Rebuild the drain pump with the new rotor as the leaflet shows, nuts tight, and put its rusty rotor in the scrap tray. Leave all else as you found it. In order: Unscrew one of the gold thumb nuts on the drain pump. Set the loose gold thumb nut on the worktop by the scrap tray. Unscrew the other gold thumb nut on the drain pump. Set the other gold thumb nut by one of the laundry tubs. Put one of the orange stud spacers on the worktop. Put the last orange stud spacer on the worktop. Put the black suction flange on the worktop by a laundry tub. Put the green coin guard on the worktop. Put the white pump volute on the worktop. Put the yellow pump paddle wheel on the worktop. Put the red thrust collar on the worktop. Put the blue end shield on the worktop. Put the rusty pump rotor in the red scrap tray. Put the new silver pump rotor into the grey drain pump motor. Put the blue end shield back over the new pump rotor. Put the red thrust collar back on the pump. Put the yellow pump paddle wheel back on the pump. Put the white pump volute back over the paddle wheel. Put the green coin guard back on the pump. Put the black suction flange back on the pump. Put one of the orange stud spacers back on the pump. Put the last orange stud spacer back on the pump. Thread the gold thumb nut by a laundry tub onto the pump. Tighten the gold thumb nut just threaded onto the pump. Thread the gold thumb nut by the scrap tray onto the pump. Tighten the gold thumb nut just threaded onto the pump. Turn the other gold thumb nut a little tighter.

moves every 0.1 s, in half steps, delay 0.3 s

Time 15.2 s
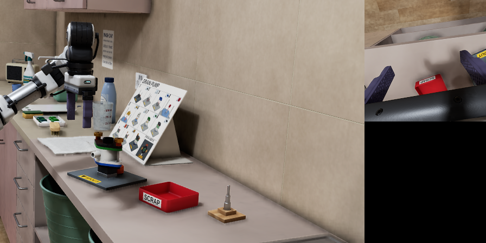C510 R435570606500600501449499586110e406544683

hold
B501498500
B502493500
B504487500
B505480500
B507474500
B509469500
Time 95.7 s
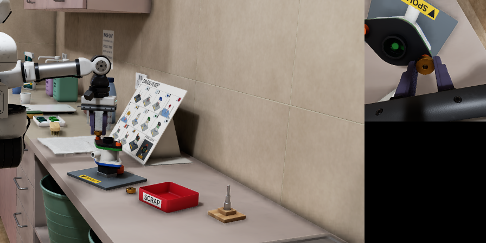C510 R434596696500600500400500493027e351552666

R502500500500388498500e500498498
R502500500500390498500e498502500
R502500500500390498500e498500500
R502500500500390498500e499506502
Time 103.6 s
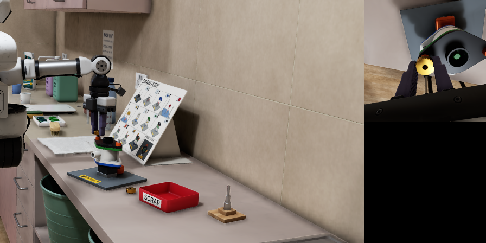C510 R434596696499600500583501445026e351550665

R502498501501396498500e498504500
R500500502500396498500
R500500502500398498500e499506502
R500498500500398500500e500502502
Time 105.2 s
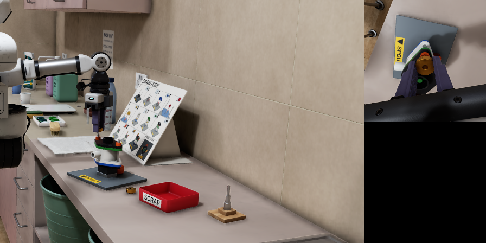C510 R434593696500600500534500594026e351552666

R468520522500536500500
R467522523500538500500
R467520523500538502500
R466520521500538502500
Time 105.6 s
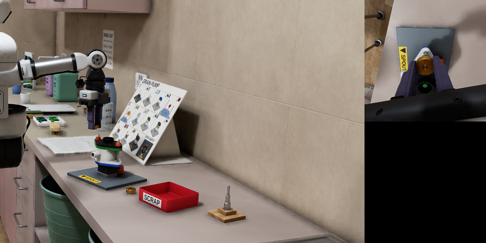C510 R429592700500600500551500586026e349553665

R467520523502536500500
R467522523500536500500e477514491
R467526523500538500500e480498486
R468534522500538500500
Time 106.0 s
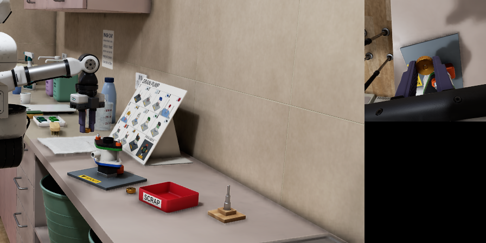C510 R422597704500600500573500568026e345559665

R468556520502534501500
R473578517502530500500
R484594510500518500500
R495598505500508500500
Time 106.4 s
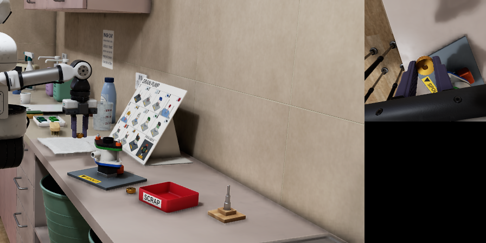C510 R415604709500600500589500545026e340561663

R500582502
R500558500
R500538498
R500526498
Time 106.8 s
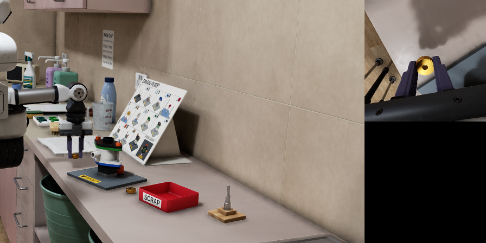C510 R412624711500600500594500534026e336571663

R500512500
hold
hold
R500504500500500500517
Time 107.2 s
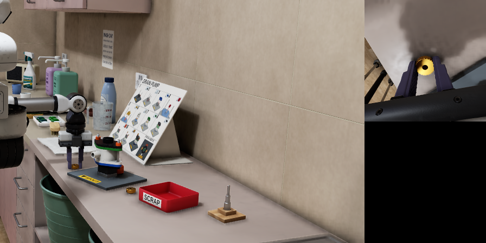C510 R412631711500600500594500534026e335576664

R500502500
hold
hold
hold
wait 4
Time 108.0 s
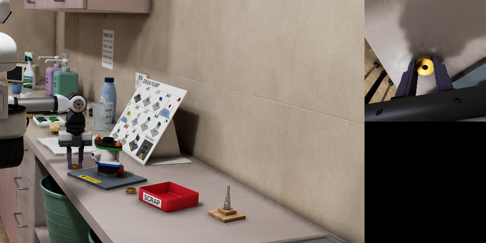C510 R412631711500600500594500534033e335576664

hold
R500482500
R500462500
R500438500
R500420500
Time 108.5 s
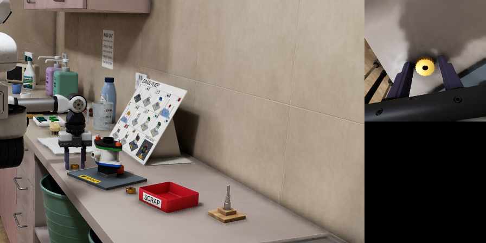C510 R412631711500600500594500534043e335576664

R502406500
R507402494498502500500
R522406482498508500500
R538416470500512500488e529462507
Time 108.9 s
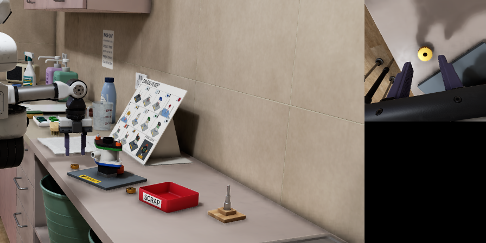C510 R412616711500600500594500534043e336570663

R553434458500518500500
R567452446500524500500
R576464440500526500500
R578468439500526500500
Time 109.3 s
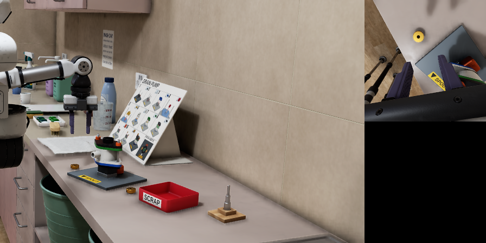C510 R418597706500600500596500528043e341560663

R576470440500526500500
R575472438500526500500
R575476438500526500500
R572484443498524499500
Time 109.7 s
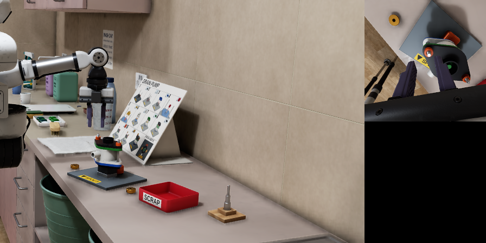C510 R434589694500600500600500509031e350554667

R557510455498520499500
R540536469500514500500
R521542484
R507532494
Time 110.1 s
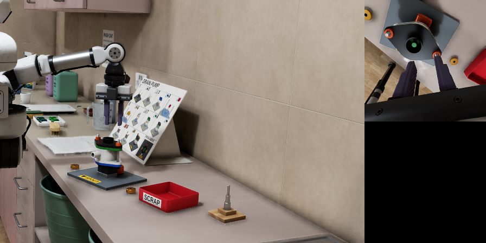C510 R450584681500600500599500490031e363550670

R500516500500500498500
R500506500
hold
hold
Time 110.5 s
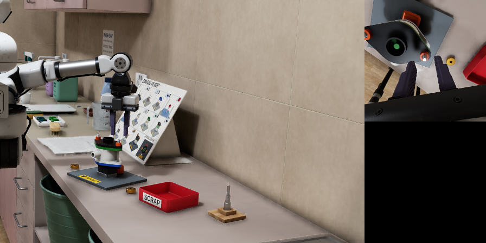C510 R454592678500600500599500485031e366552672

R498514500e499514504
R499528502
R499534502
R500530500500500500469
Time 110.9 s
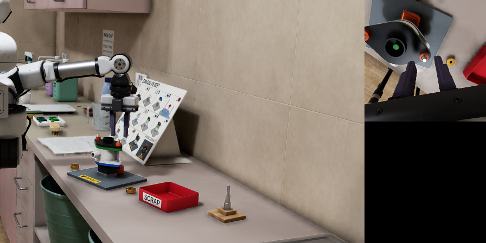C510 R454593678500600500599500485031e366553672

R500518500
hold
R500502500
hold
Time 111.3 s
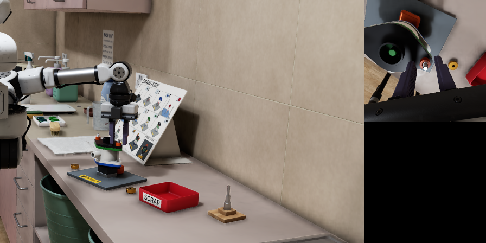C510 R453599678500600500599500485031e365557673

R500500500
hold
hold
hold
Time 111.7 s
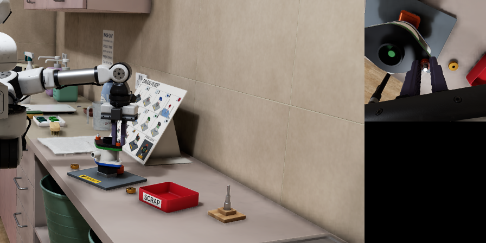C510 R453600678500600500599500485016e365557673

R500492500
R500482500
R500472500
R500464500
R503454497
R509452494500496500500
R521478486500484500500
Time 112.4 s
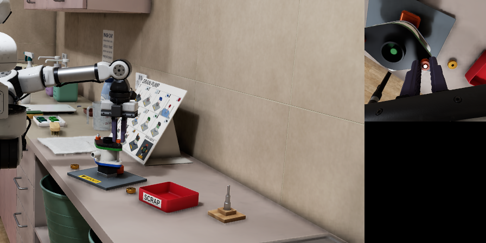C510 R453596678500600500599500485016e365555673

R536510479500472500500
R548530471498466500500
R554540468500464500500
R554548468500464500500
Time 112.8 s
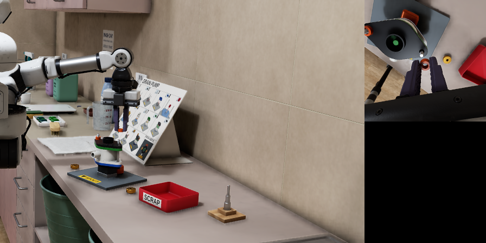C510 R456588677501600500600500491016e368551671

R552558468500464500500e548526517
R543578475500470498500e542556527
R532596482500478498500e531558523
R518604489500486500500
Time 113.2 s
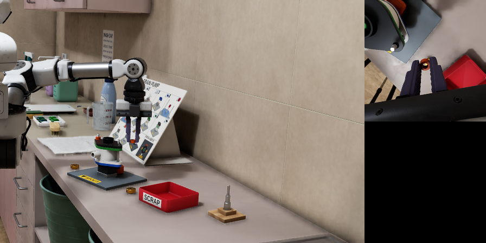C510 R467596670500600500599500517016e378549672

R505600497
R500580500
R500558500
R500540500
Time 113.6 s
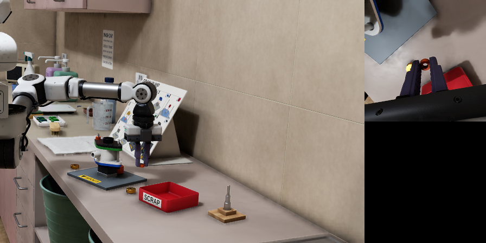C510 R474616666500600500594500534016e385560677

R498526500
R500512500
hold
hold
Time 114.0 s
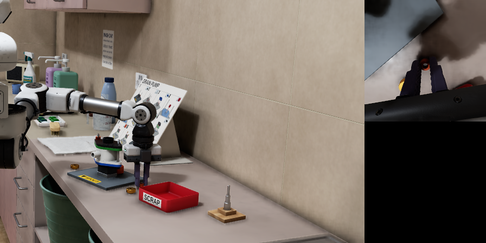C510 R474630666500600500594500534016e385566679

R500504500500500500516
R500502500
hold
hold
hold
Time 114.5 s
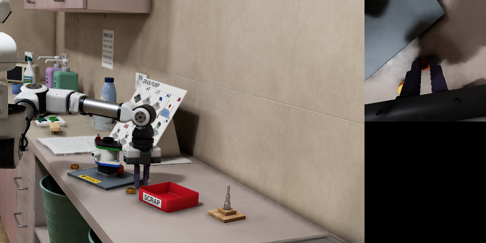C510 R474631666500600500594500534016e385566679

hold
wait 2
R500480500
R500458500
R500432500
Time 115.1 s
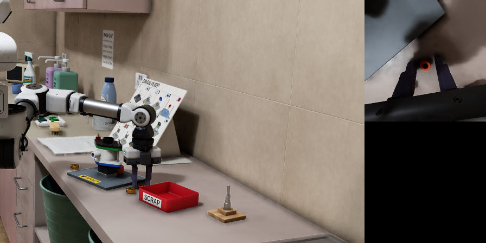C510 R474631666500600500594500534032e385566679

R499412502
R498398500e499460488
R497394503500502500500
R484398512500508500500
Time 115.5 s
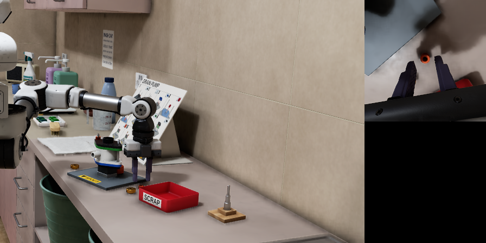C510 R474623666500600500594500534032e385562678

R467406525500512500500
R444428541500518500500
R427452555500526500500
R419478564500530500500
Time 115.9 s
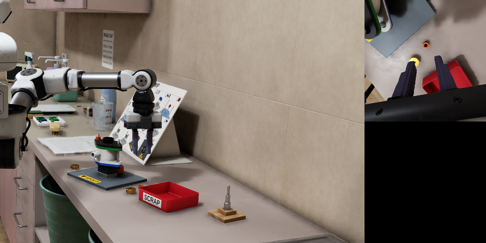C510 R473600667500600500595500532032e384553675

R416494567500530502500
R414500567500530502500
R414502567500530502500e435518487
R422502561500528500500e441502480
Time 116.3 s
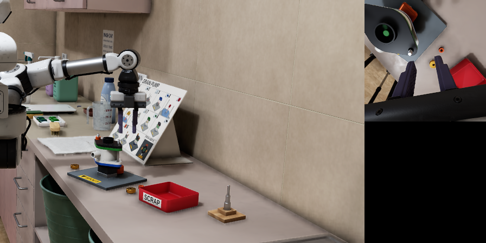C510 R458589678501600500599499515032e371552673

R435506551500524500500e452500481
R459516533500516502500e471512493
R481524515500508502500
R495518503
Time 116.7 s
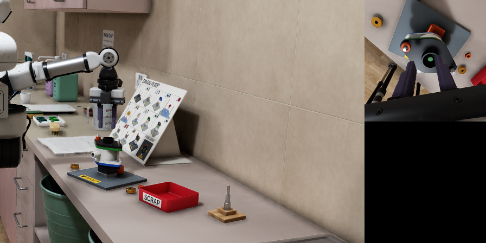C510 R440589692500600500600500493032e356556670

hold
hold
hold
R500514500
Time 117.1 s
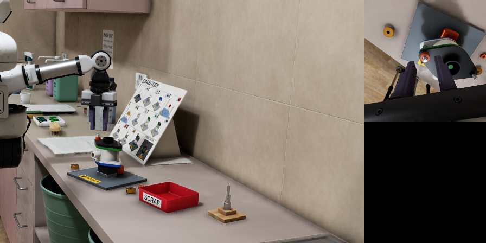C510 R434593696500600500599500485032e352558669

R500528500
R500532500
R500528500500500500468
R500518500
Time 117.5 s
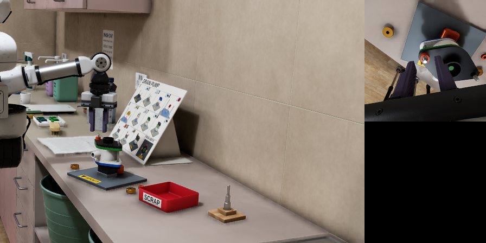C510 R434595696500600500599500485032e352559669

R500508500
hold
hold
hold
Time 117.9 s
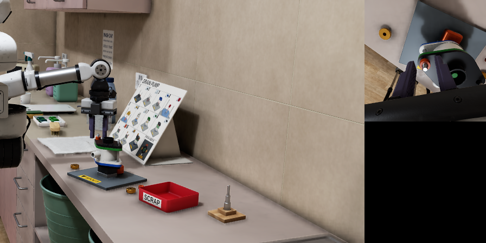C510 R434600696500600500599500485032e351561669

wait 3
R500492500
R500482500
R500472500
R498466500
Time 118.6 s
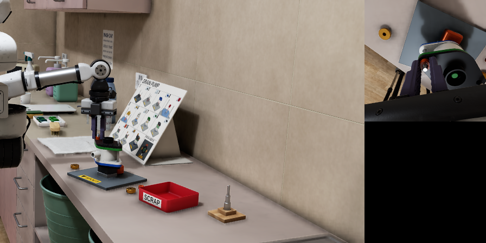C510 R434600696500600500599500485016e351561669

R497466505
R497474511
R490496527
R483518546
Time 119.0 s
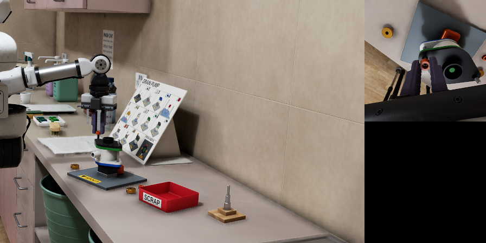C510 R434594696500600500599500485016e352559669

R475534566e493498496
R472544577502500500500e495498497
R472552577
R474564568
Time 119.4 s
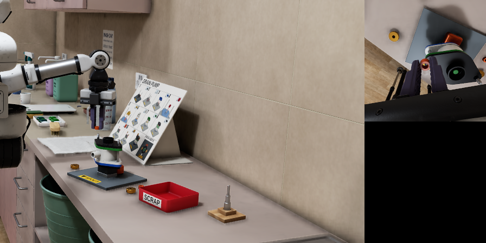C510 R432593702500600500599500485016e352559669

R482580550
R489590530
R495592514
R499584504
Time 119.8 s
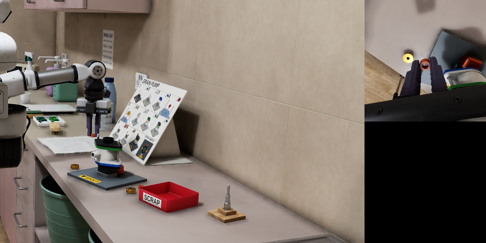C510 R426604718500600500599500485016e352562670

R500564500
R500544500
R500530500
R500522500
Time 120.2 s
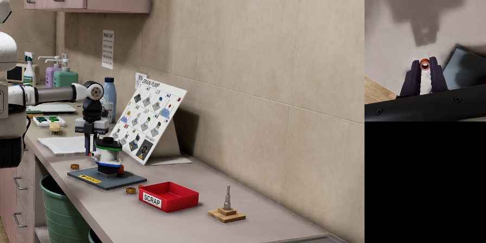C510 R424624722500600500599500485016e350571671

R500512498
hold
R500504500
hold
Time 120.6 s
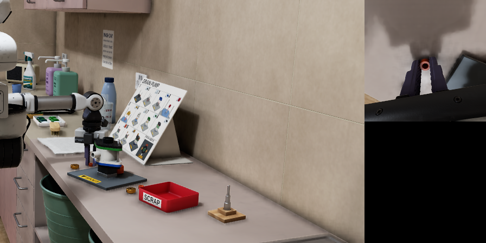C510 R424631722500600500599500485016e350575672

R500504500500500500516
R500502500
hold
hold
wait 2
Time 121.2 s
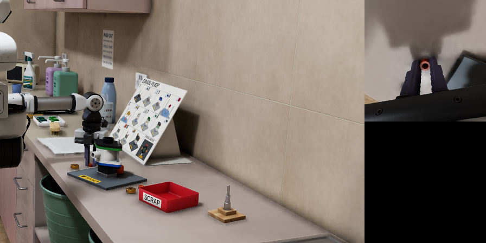C510 R424631722500600500599500485016e350575672

R500498500
hold
hold
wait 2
R500482500
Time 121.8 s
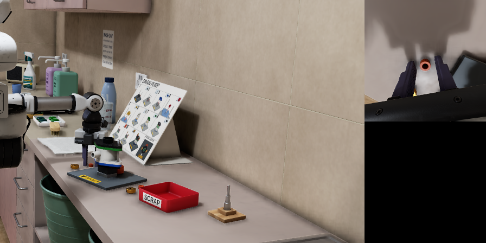C510 R424631722500600500599500485032e350575672

R500460500
R501434498
R504416493
R514412474
R525416452498500500519
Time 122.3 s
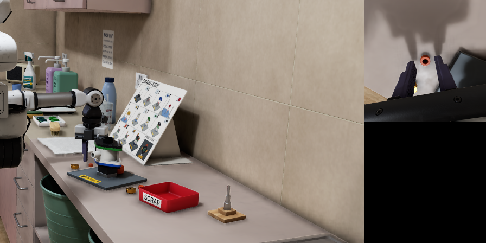C510 R424625722500600500599500485032e350573672

R536424437
R542432428
R543436425
R541438426e517468496
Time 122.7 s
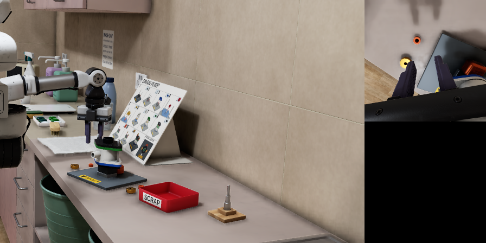C510 R428607715500600500599500485032e351563670

R539442426
R538452431
R531482443
R523512459
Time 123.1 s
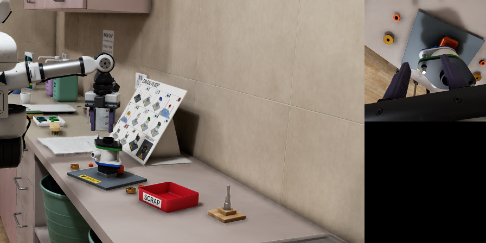C510 R437593699500600500599500485051e354555669

R513530478
R506532492
R501520498
hold
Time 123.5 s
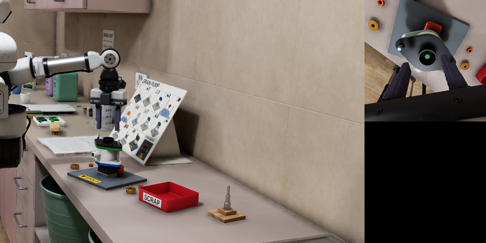C510 R443591688500600500599500485051e358550668

hold
hold
hold
hold
R499500502
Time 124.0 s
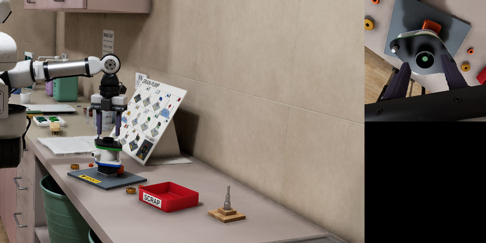C510 R444594687500600500599500485051e357552669

hold
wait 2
R500510500
R500522500
R500524500
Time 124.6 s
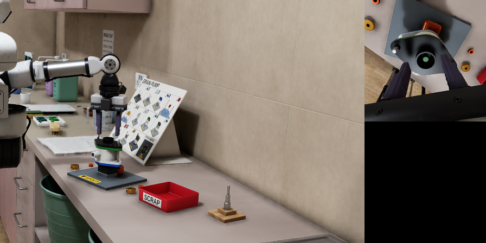C510 R443594687500600500599500485051e357552669

R500520500500500500460
R500512498500500500460
R500506500500500500460
R500502500500500500460
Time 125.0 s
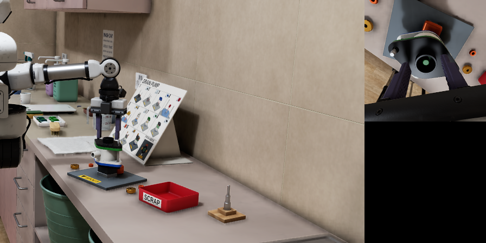C510 R443598687500600500599500485051e357554669

R500500500500500500464
hold
hold
hold
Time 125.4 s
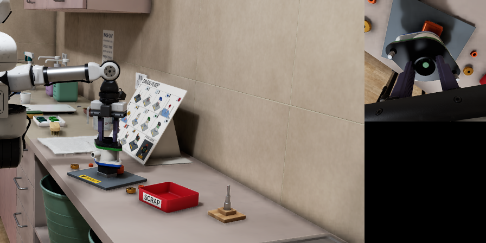C510 R443599687500600500599500485035e357555670

hold
R500490500
R500478500
R500464500
R500450500
R502434500
R506424499e518482498
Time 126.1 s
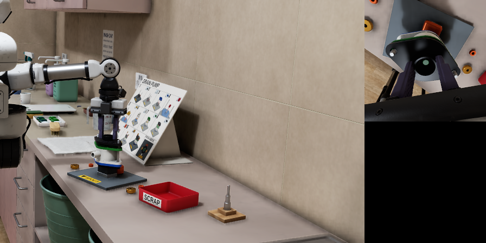C510 R443596687500600500599500485035e357554669

R517440496e528492505
R535470493
R557508490
R575538487e560520524
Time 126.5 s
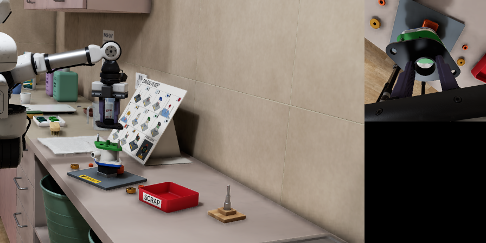C510 R444582687500600500599500485035e359549668

R583554485e567532529
R587558484
R589556484
R589556484
